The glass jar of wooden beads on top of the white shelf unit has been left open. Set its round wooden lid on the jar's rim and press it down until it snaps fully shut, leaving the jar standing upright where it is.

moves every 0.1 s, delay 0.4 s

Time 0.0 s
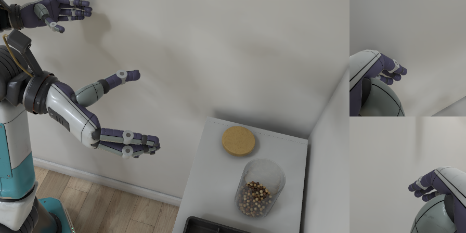C554 R486606332593515533529525408093t515490622i521603619m504605623r487605619l472601598e417666308 L433648438589505455456493411093t515510622i521397619m504395623r487394619l472398598e316683468

hold
R500501500e501505508 L500501500e498505493
R500506500e502516523 L500506500e496516478
R500512500e503526533 L500512500e495525468
R499517500e503530535 L499517500e495530466
R499522500e500532534 L499522500e495530466
R500526500e496533534 L500526500e494529466
R500523500e498528528 L500523500e497526474
R500519500e501523521 L500520500e499524481
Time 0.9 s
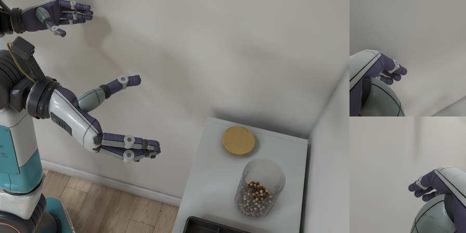C554 R486610332593515534529525408093t515490622i521603619m504605623r487605619l472601598e417673317 L434652438589505455456493411093t515510622i521397619m504395623r487394619l472398598e314689460

R500519500e502522519 L500519500e500522483
R500520500e501522520 L499520500e500522484
R500519500e502521529 L499519499e500522484
R500518499e502518556 L500520500e501521485
R500517499e503510572 L500518500e502521487
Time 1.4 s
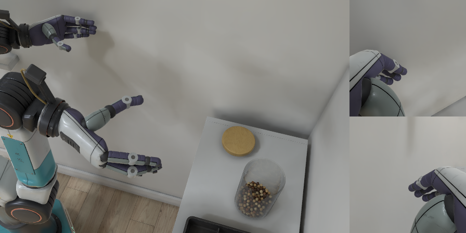C554 R486623332593515533529525408093t515490622i521603619m504605623r487605619l472601598e417689333 L434665438589505455456493411093t515510622i521397619m504395623r487394619l472398598e311705445

R500518501e502504570 L500518501e502521487
R500521502e499508548 L499520500e501521485
R501522501e499515521 L499520499e501521485
R501522499e500519505 L500519499e502521485
R501523500500500501500e500521501 L500520500e502520482
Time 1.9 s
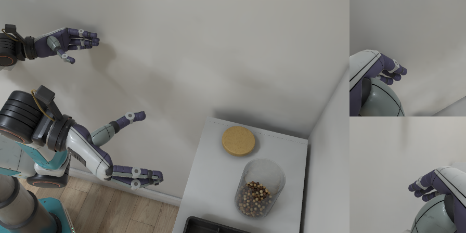C554 R486634332593515534530525408093t515490622i521603619m504605623r487605619l472602598e419699357 L434676438589505455456493411093t515510622i521397619m504395623r487394619l472398598e311717436

R501521501e502520500 L500519500e503519481
R500515501e506517499 L500513499e507519482
R500508500e506510499 L500507500e507513483
Le504504487
hold
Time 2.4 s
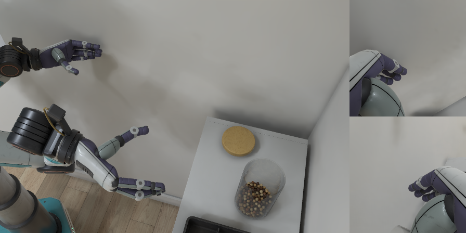C554 R487647333593516534529525408093t515490622i521603619m504605623r487605619l472602598e419708370 L433687438589505455456493411093t515510622i521397619m504395623r487394619l472398598e312728427

hold
hold
hold
Ri500501500
Rt500494499i500508497m500504498r500501499
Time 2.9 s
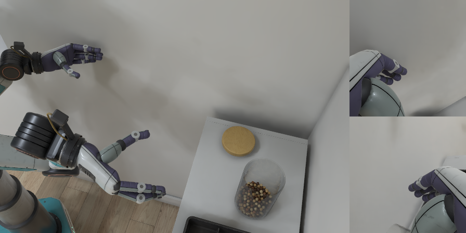C554 R487650333593516534529525408093t515490622i521603619m504605623r487605619l472602598e421712370 L433690438589505455456493411093t515510622i521397619m504395623r487394619l472398598e315734420

Rt497484495i500514493m500513493r500508496l500504498
R500500500t500477488i500522485m500517489r500518489l498511492
Rt502479485i500522483m500522483r500525482l497518484
Rt501487487i500513487m500515487r500516487l497517482
Ri500505493m500510491r500506493l499511488
Rr500504495
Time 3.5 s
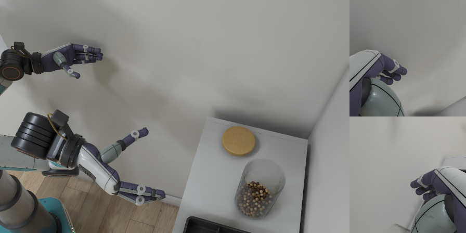C554 R487650333593516534529525408093t514480620i521614615m504613619r487610617l472603597e421712370 L434690438589505455456493411093t515510622i521397619m504395623r487394619l472398598e314734420

Rt500499499l499503496
R502501503499500501500t500502501i500496504m500496504r500497503l501497504
R506505510498498502500t500506504i500492507m500494505r500494506e497507489
R512510518497495503500t500509506i500495505m500494505r500491508e494513477
R518515525495494504500t500505504i500495505m500494505r500496504l502496505e493515468
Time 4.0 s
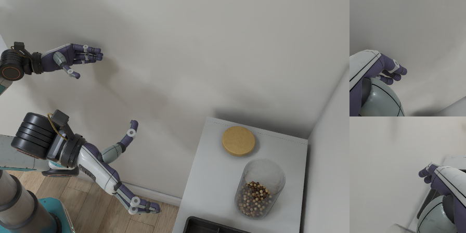C554 R487650333593516534529525408093t515463605i521630599m504632603r487630601l469622579e421712370 L434690438589505455456493411093t515510622i521397619m504395623r487394619l472398598e314734420

R521518532494492505500t501504504i500496503m500494504r500496503l501497504e494513461
R523521537494491506500i500498501m500499500e498509459
R524523539493491506500t500509505i500495503m500498501e500504467
R525525539493491506500t500501502i500499501e500501485
R524525540493491505500t500505502i500498501
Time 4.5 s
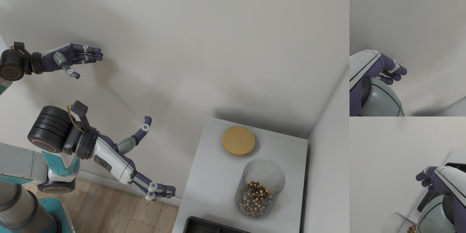C554 R493656342589524539534521408093t515470610i521623606m504625610r487624607l470618585e418717361 L433690438589505455456493411093t515510622i521397619m504395623r487394619l472398598e314734420

R524524540493491504500t500510505i500495502m500497501e501499504 L499500500
R524525538492492504500t500498499i500501500m500500501e505497498
R525526536492492504500t500495498e507496498
R526527535492492504500e507495503
R528527534492492503500i500501499e508493506
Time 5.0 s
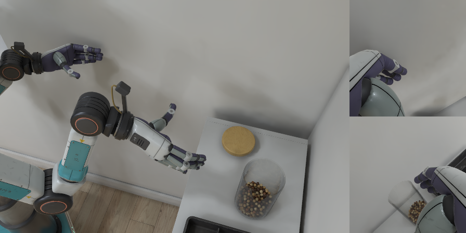C554 R507670365578539549547513413093t515476615i521619609m504622612r487622609l471616586e417719349 L433690438589505455456493411093t515510622i521397619m504395623r487394619l472398598e314733420

R531528530491493502500e510492506
R535530524491493502500e512490504
R538531519490493502500e514487503
R539530514489494501500e516485502
R537531510490494500500
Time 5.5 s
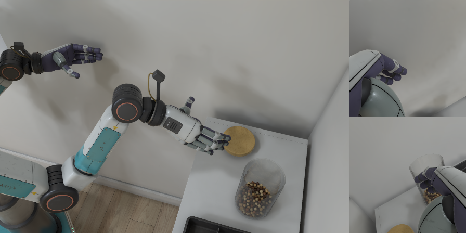C554 R522686384567553552559504420093t513474614i521620609m504622612r487622609l471616586e421717350 L433690438589505455456493411093t515510622i521397619m504395623r487394619l472398598e314734420

R533531506491494501500
R526528504492495501500
R517522502494497501500
R509515501496498500500
R504506501
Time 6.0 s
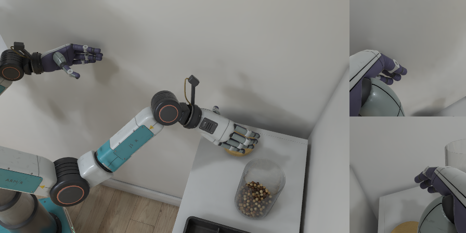C554 R543705392559565548569491428093t513474614i521620608m504622612r487622609l471616586e429710352 L433690438589505455456493411093t515510622i521397619m504395623r487394619l472398598e314734420

R501500500500500500500
hold
hold
hold
hold
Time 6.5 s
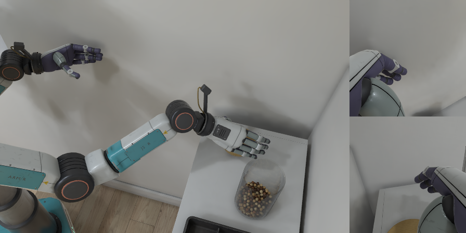C554 R549714393556569546572487432093t513474614i521620608m504622612r487622609l471616586e432706353 L433690438589505455456493411093t515510622i521397619m504395623r487394619l472398598e314734420

R500498500
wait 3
R496508503t502503501i500498502m500496502r500498502l501497503
R493517506t502507503i500494505m500493505r500495504l501494506
R495523505501499500500t502510505i500491507m500490507r500492506l501491508
R498525502t501511505i500489507m500489507r500490507l500490508
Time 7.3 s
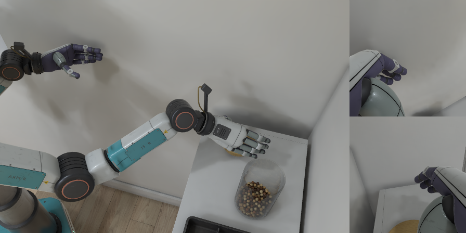C554 R549714393556569546572487432093t513474614i521620608m504622612r487622609l471616586e433705353 L433690438589505455456493411093t515510622i521397619m504395623r487394619l472398598e314734420

R498522500t500509504i500489506m500489506r500489507l500490507
R499514500t500505502i500489505m500489504r500488505l500491506
R499506500i500490504m500489502r500488502l501492505
Rt500503501i500490503m500489500r500488501l501493504
R500500500t500506501i500493502m500495500r500495500l500498501
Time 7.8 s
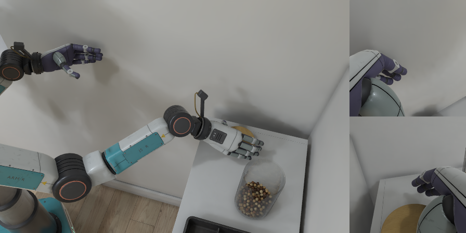C554 R548723395555569547573488432093t515483619i521611615m504612619r487614615l472608594e430709354 L433690438589505455456493411093t515510622i521397619m504395623r487394619l472398598e314734420

Rt500503500i500495501m500501500r500496500l500497501
Rt500498499r500501500l500498501
Rt499499500i500490502m500498500r500499500l500497501
Rt500518503i499483502m500492500r500497501l500495502
Rt501537502i499474501m500487500r500495501l500493503
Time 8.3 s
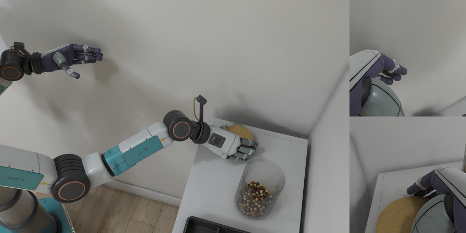C554 R547727395555569547573488432092t515489621i521596621m504597623r488597620l472596602e429709354 L433690438589505455456493411093t515510622i521397619m504395623r487394619l472398598e314734420

Rt502551498i499473499m500484500r500493501
Rt501548498i499479499m501483500
R500499499t501546498i499478498l500499500
R500491500t500544499l500498501e503498496
R500479500t499543499i498479498
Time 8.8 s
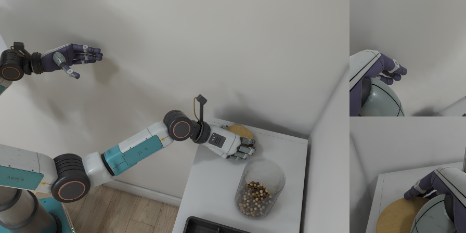C554 R547727395556569547573487432085t516491622i521585623m503598623r487597620l472590604e429709354 L433690438589505455456493411093t515510622i521397619m504395623r487394619l472398598e314734420

R500467499t499541500i498480499m501486500r501494501
R500460498t498540500i498481499m502487500
R501455495t498538500i499482499l501498500
R501453492t498537500
R501453488l501500500e512486494
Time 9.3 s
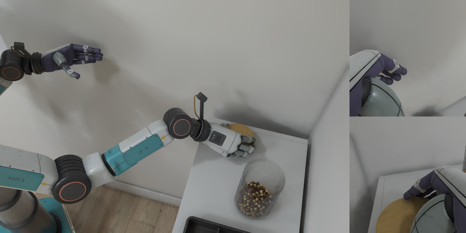C554 R547723395555569547573487432083t516492622i522585623m503596623r487596620l472588605e430709353 L433690438589505455456493411093t515510622i521397619m504395623r487394619l472398598e314734420

R501454485t498537500r501495501l501504499e513485491
R502456480
R503461475i499483499l501500500
R503470470
R503479468
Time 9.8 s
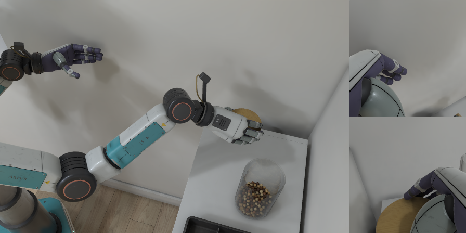C554 R548699392555569547573488432084t516492622i522585623m504597623r487596620l472587605e435703352 L433690438589505455456493411093t515510622i521397619m504395623r487394619l472398598e314734420

R503488473
R502495480
R501499489t499536501i499484500r501495501l499499501
R500499497t499535501m500486500
hold
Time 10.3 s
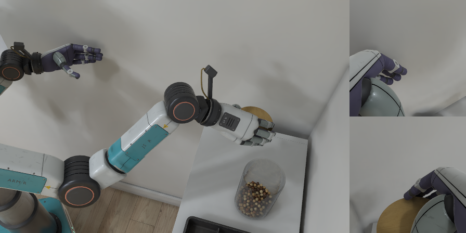C554 R549680377555569547573488432084t515492622i522585623m505597623r487597620l473589604e440696345 L433690438589505455456493411093t515510622i521397619m504395623r487394619l472398598e314734420

Rt499538500i499483499l501498500
R500499499t500542499i499481498m500484499
R501499489498500501500t500543499r501494501l501500500
R503498477496500502500t499542499l501504499
R505498466495500503500t499540500i499481499m500485500
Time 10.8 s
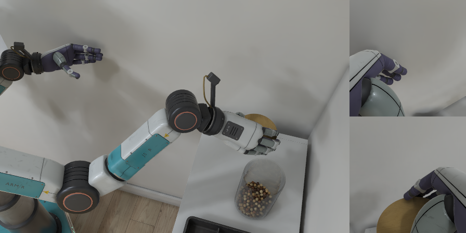C554 R550679372555569547573488432084t515492622i522584623m504597623r487597620l472589604e441696342 L433690438589505455456493411093t515510622i521397619m504395623r487394619l472398598e314734420

R507500460495500503500t499537501i499483500m500486500r501495501l499500500e503490477
R506503462495500503500t499534501i499484500m500487500l499499500e502491477
R505506469496500503500t499533501i499485500
R503508479497500502500t499534501i499484500l500502499
R501509488t500537501i499483500m501486500l500504499
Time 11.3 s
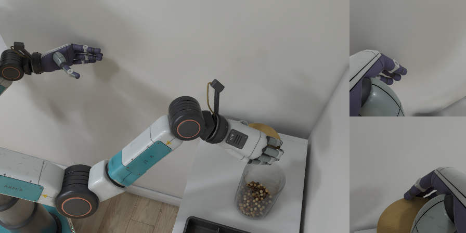C554 R551679362553573543573486433084t515492622i521585623m504597623r487597620l473591604e441694337 L433690438589505455456493411093t515510622i521397619m504395623r487394619l472398598e314734420

R500506495i499482499l500512495
Rt500539500l500506498
Rt500541500i498480499m502486500r501494501l500499500
Rl500499501
R500500500t500539500i498481499
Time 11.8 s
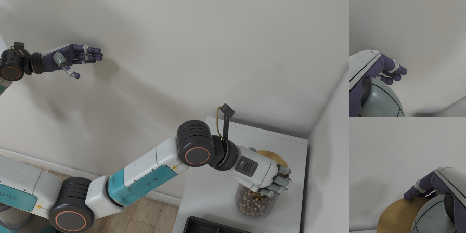C554 R553683347550578539574485434084t515492622i522585623m503596623r488597620l472592603e441692328 L433690438589505455456493411093t515510622i521397619m504395623r487394619l472398598e314733420

R499504500501500500500l500506497
R499507501t500541499i499480498m501485499l500499500
R501506503
R503503505501500500500i499480499m501484499r500494501l500501499
R502503503503500498500t500540500i499481499l500505497
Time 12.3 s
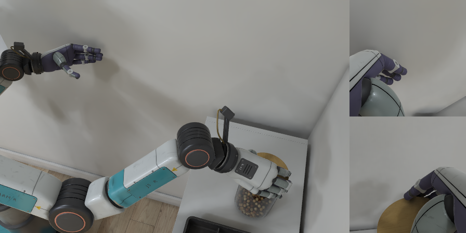C554 R553683347550578538574485434084t515492622i521585623m503597623r488597620l472596601e441692328 L433690438589505455456493411093t515510622i521397619m504395623r487394619l472398598e314733420

R499504499506500496500t500537500i499482499m501485499l500506497
R497505497507500495500
R498504497506501495500t500535501m501485500
R498504497505501496500t500534501i499483500
R498504497504500497500t500533501i499484500m500486500r501495501l500499501
